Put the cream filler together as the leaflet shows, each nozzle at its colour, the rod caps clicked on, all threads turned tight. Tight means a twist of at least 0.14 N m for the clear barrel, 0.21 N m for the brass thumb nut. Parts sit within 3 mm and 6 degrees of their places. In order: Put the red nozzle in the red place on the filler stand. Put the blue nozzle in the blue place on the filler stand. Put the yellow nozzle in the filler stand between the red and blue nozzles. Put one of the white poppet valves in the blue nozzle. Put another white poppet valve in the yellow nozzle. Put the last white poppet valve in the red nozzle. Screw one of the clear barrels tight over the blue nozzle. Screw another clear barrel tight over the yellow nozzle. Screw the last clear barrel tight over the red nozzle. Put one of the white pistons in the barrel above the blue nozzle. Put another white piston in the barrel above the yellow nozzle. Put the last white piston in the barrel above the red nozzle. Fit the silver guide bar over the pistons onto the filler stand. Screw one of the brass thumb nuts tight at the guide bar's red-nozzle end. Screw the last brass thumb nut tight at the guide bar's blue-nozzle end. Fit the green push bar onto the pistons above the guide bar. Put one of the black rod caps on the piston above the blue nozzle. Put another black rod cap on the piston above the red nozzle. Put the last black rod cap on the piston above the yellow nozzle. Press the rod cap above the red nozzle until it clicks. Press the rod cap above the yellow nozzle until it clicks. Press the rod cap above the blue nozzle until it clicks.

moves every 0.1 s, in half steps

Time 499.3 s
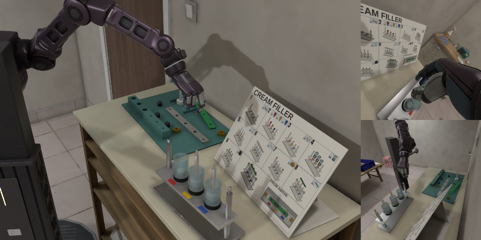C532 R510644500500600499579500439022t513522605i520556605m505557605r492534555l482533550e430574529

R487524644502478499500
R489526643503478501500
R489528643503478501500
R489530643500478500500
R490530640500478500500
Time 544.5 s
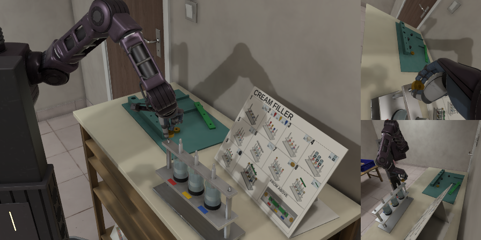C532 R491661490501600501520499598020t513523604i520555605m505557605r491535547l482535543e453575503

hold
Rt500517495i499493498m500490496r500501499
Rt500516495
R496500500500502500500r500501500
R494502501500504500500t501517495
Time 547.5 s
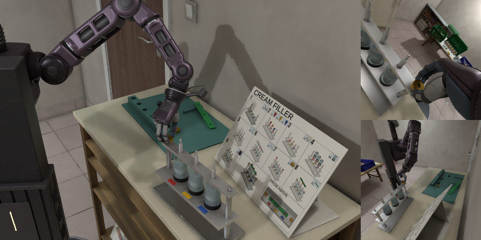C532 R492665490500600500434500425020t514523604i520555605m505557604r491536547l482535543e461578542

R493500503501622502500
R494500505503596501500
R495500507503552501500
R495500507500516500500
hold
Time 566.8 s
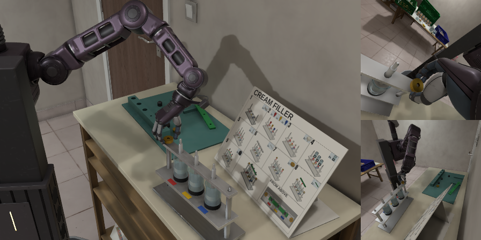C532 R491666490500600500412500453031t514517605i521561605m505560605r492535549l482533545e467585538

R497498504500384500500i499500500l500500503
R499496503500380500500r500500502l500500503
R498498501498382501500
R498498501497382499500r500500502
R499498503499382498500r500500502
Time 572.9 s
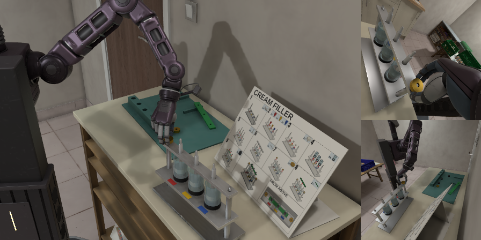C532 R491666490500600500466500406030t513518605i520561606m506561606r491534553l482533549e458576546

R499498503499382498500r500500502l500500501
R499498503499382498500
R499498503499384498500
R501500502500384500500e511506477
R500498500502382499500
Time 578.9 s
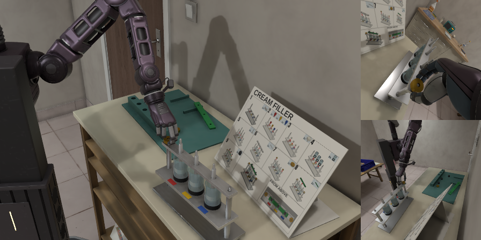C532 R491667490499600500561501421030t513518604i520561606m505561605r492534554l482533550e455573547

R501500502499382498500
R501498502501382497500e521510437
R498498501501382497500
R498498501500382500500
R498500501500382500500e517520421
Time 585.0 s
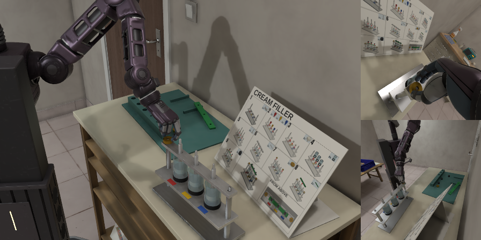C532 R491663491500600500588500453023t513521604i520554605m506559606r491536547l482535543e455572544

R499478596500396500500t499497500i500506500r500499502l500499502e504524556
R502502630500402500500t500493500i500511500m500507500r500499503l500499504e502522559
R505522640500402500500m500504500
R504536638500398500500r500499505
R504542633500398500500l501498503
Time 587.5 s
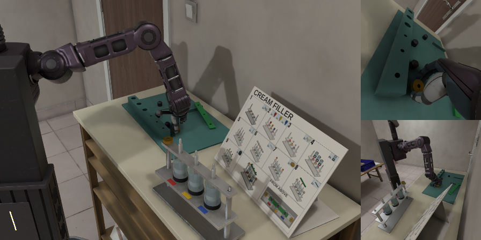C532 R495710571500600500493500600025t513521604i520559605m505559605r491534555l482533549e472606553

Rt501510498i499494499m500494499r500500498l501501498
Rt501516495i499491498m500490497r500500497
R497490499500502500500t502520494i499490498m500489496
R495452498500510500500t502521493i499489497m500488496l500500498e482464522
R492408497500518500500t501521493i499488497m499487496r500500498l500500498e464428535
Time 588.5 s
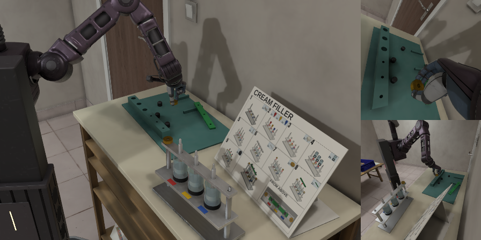C532 R493675570501600500519500598021t513522604i520556605m504557605r492534549l482534544e456580561

R492422497500516500500e452454510
R492436497501514502500e463460496
R495444498499512503500r500501499l500501499e474444441
R496462497500508500500e488454428
R500482496e497480457
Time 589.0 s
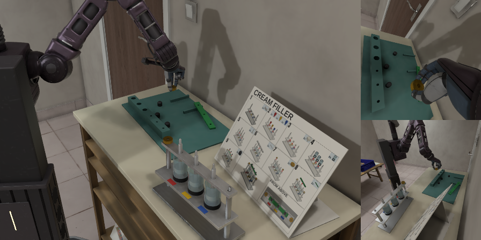C532 R492661569500600501529499596021t513522604i520556605m504557605r492535548l481535543e447567554

R499496498e500498491
hold
hold
B497498496
B488491483
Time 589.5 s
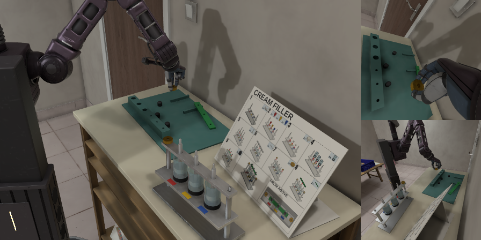C532 R493661568500600500530500596021t513522604i520556605m504557605r492535548l481535543e447567552

B475482466
B463474451
B456470442
B454469440
B457471444
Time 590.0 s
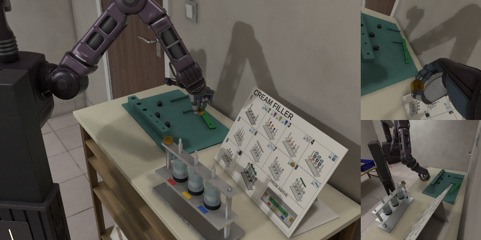C532 R518662520500600501547500588021t513522604i520556605m504557605r492535548l481535543e467567518

B466476454
B478485470
B491493487
B493492488
B486482475
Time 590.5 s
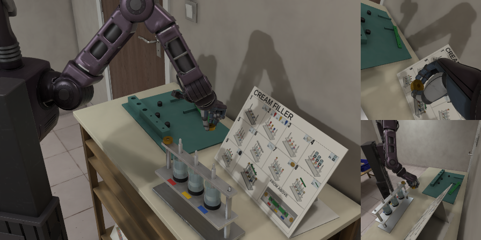C532 R524661499501600500555500583021t513522604i520556605m504557605r492535548l481535543e475566496

B475470457
B467461445
B463458440
B465460443
B470467451
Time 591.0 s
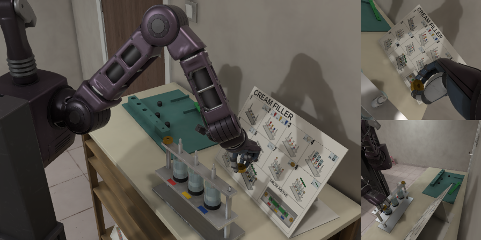C532 R541662445500600501571499571021t512522604i520556605m504557605r492535548l481535543e491567457

B480477465
B491489483
R496498511498500501500
R499500512
Rt504524491i497487496r500501499
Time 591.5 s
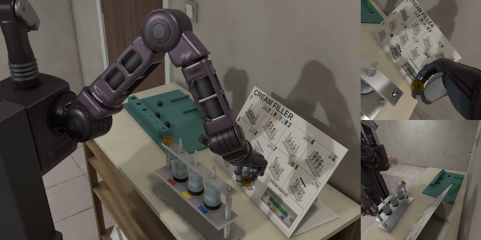C532 R542661435500600500574500567021t513522604i520556605m504557605r492535548l481535543e494566444

hold
hold
hold
hold
Rt501525491
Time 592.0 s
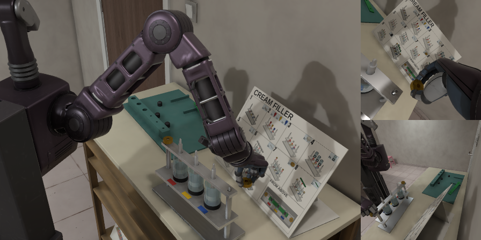C532 R542662434500600500574500567022t514522604i519557605m504556605r492536547l481535543e495567444

hold
hold
R492500502501510502500e463482422
R487498502500520500500e433478361
R484494499500528500500e425490348
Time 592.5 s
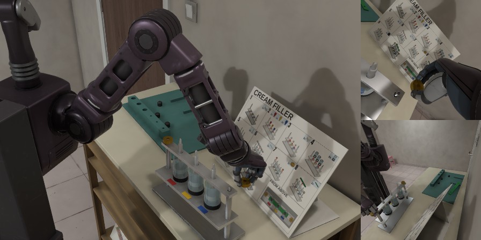C532 R541662434500600500579500561022t514522604i519557605m504556605r492536547l481535543e488564431

R484494499500528500500e438510379
R486496502498528501500t500524491e452520403
R494496505499528498500
R493494503500528496500
R486498502500528500500e471538430
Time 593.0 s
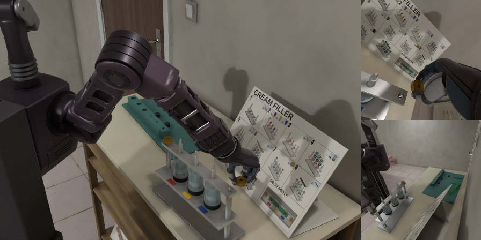C532 R539661434501600500592499540021t512522604i519556605m504556605r492536547l481535543e476568407

R481500502499528503500e473546429
R481502502499528503500e481544442
R486500502498530501500e490534460
R480502505498544501500e496534469
R474504506500560500500e508530479
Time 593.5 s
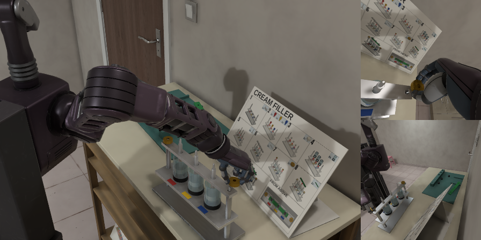C532 R534661435499600500599501510021t512522604i519556605m504556605r492536547l481535543e471578393

R478502504499550498500e511520490
hold
R497500504500506500500
hold
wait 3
R499500503
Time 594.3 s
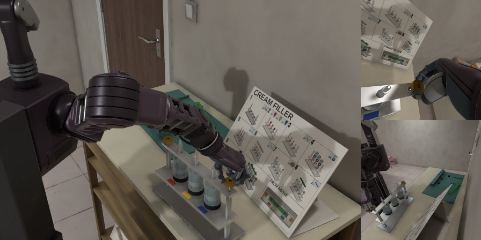C532 R532661435500600500600500493021t512522604i519556605m504556605r492536547l481535543e472580392

R499502503
hold
hold
hold
R500500504498504501500
R500502504498506501500
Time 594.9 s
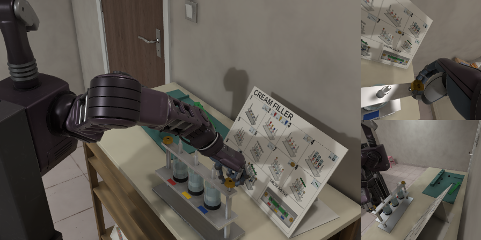C532 R532662435500600500600500492021t512522604i519556605m504556605r492536547l481535543e473580392

R500510504
R499516503
R499516503
R499514503
hold
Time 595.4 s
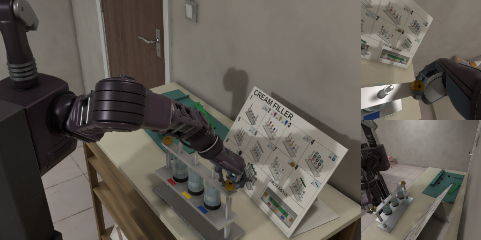C532 R533664435501600500600499491021t511522604i519556605m504556605r492536547l481535543e475582392

R499512503501508502500
R499512503501546502500
R499512503499590503500t504524491i500488497m501487494e568514536
R499508503498618501500e587484580
R498500501498626501500e580450621
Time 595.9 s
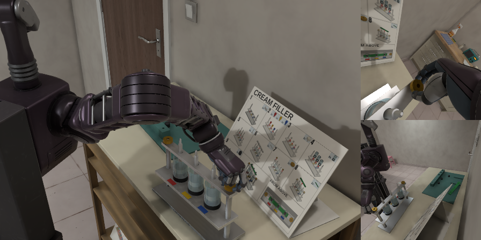C532 R533665435499600500577501436021t511521604i521555605m506555604r492536547l481535543e485583399

R496500502497626499500e566436646
R497500504497624499500e552454637
R499500503499626498500e544478614
R498500501502624499500t505525491i497489496m499488495e536496589
R498500501502624499500e532506576
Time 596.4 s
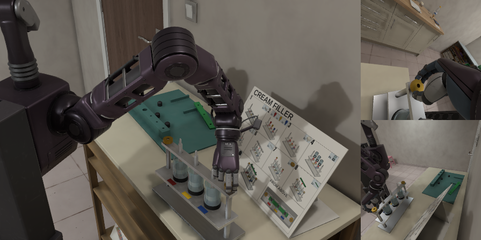C532 R533666435500600500481500402021t510522604i521555605m506556604r492536547l481535543e498574429

R498500501500622500500e531512565
R499500503500624500500e528522540
R499500503502624499500e527526525
R499500503502622499500t506525491e520526506
R498500501500618500500e518520520
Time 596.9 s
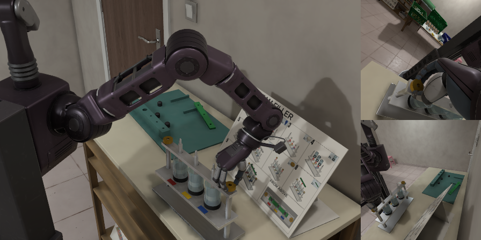C532 R533666435500600500405500468021t512522604i520556605m506556605r492536547l481535543e504578439

R499500503500592500500e515514535
R499500503501562497500e507506510
R496502502501544497500
R496502502501540497500e501504493
R498500501499540498500
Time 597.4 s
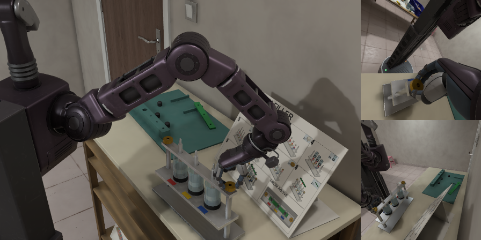C532 R533666435501600500402501519021t513522604i520556605m506556604r492536547l481535543e506579441

R498500501500546500500e492508437
R498500501501572502500e483506404
R497500499503600501500
R497500499500618500500
R498500501500624500500
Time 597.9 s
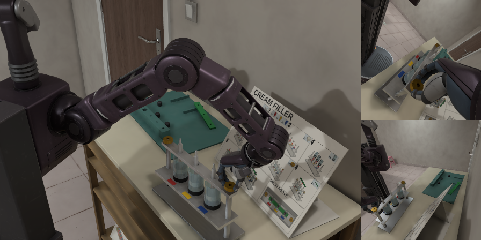C532 R533666435500600500441500581021t513522604i520556605m506556605r492536547l481535543e501578427

R498500501500624500500
R498500501500622500500e457460485
R498500501500622500500
R499500503500624500500
R499498503500624500500
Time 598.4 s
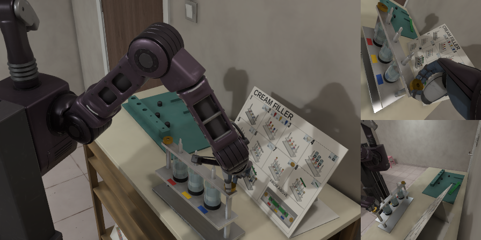C532 R533666435501600500543500590021t514522604i520556605m506555605r492536547l481535543e490569422

R499498503500614500500t502519494i498490497m499491497e438478454
R496500502500574500500t501507498i499497499m500497499
Rt500499500i500501500m500501500
R499500503498506501500t500496500i500503500m501503500
Ri500503500m500503500
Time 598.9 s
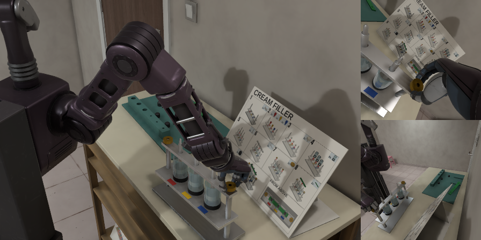C532 R533666435500600500577500563025t514520604i520558605m506557605r492536547l481535543e480566414

hold
R499498503502492499500i501500500
R502498504501452497500t500499500i500499500r500500501l500500502
R502500504499408498500i499500500r500498505l501498504
R498502505498382501500t499500500m500501500r500499504l501498505
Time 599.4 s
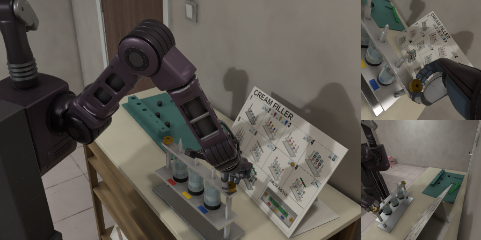C532 R533666435501600500546500589029t513518604i520560605m506560605r492535550l482534545e486567419

R497502504499376503500r500497504l500499503e563540530
R496500502499376503500r500498503
R496500500498374501500l500500501
R496500502500376500500r500500502
R496500502500376500500r500501502l501499502
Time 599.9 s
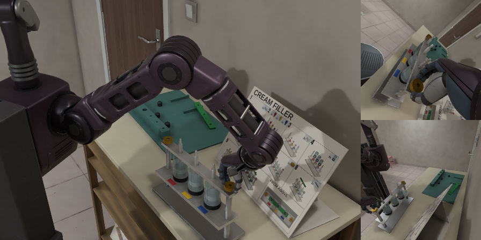C532 R533666435501600500444500583030t513518604i520560605m506561605r492533554l482534548e499576425

R496500502500378500500l500500501e537532531
R497500504498386501500t500504500i500496500m499495500l500499502
R497500504498422501500r500500501
R499500503500466500500i500496500e510504517
Rt500498500i500501500m500495500
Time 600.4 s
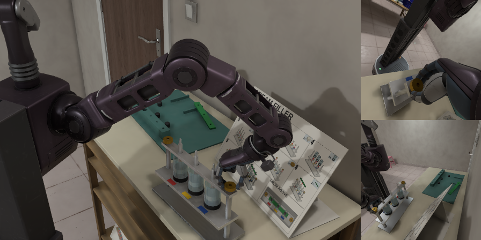C532 R533666435500600501405500531025t513520604i520558605m505557605r492533555l482532550e504581431

R498500501499500498500t500501500i500499500m500499500
R498500501t501511498i500494499m500496498r500501499l501501499
Rt502520494i499489497m500491496r500500497l501500498
Rt502518495i499491497
Rt502518495i499490497m500491497l501500498
Rr500500498l501500498
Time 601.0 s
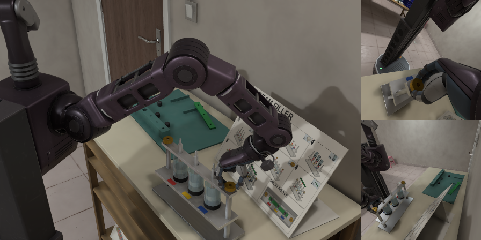C532 R533666435501600500405501531022t512522604i520557605m505555605r492533553l483533548e505580432

R497496499r500500498
Rr500500498l500500498
R496498497t503518494i498490497m499490496r500500498l500500498
Rt503521493i498488497m499489495r500500498l500500498
Rt504523492i498487496m499487495r500500498l500500498
Rt505525491i498486496
R496496497500526500500r499501498l500501499
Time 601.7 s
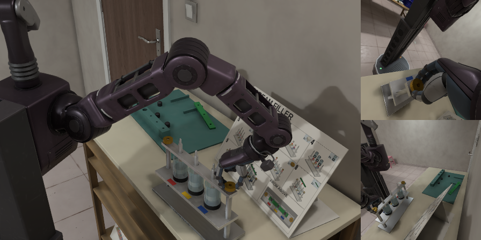C532 R533666435501600500405501531021t511522604i520556605m504555605r492533549l482533544e504580432

R496496497501570502500
R496496497501608502500
R496496497500624500500
R496496497500626500500r500501499l500501499
R495496498500626500500e456462483
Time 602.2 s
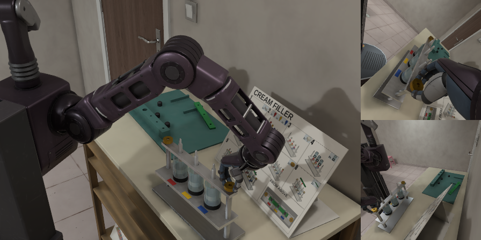C532 R533666435500600500458500591021t512522604i520556605m504555605r491534548l482534544e499576425

R496496500500628500500
R496496500500628500500
R497496499502626499500
R498496501501626497500r500501500e438468463
R496496500500602500500t502513496i499493498m501494497
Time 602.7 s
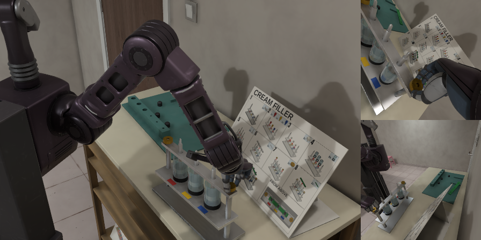C532 R533666435501600500559499581020t513522604i520556605m504553605r492535547l482535543e485566420

R494498501499556503500t499500500i500501500m500501500r500499500
R496498502501518502500t499498500i500502500m500502500r500499500
Rt499496500i500503500m499503500
R496498502t500497500i500503500
Rm500502500
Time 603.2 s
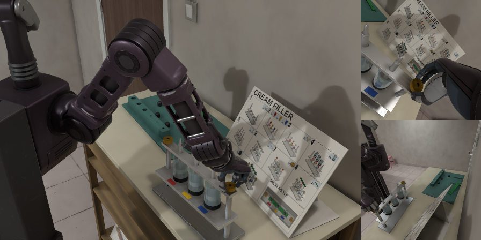C532 R532666434500600500577500564028t512519604i520560606m504558605r492534547l482535543e481565416

Ri499500500
Rt500499500i500499500
R502500504499474498500m500501500r500500501l500500501
R502498504499430498500m501501500r500499505l500499503
R500500504498392501500m501501500r500500504
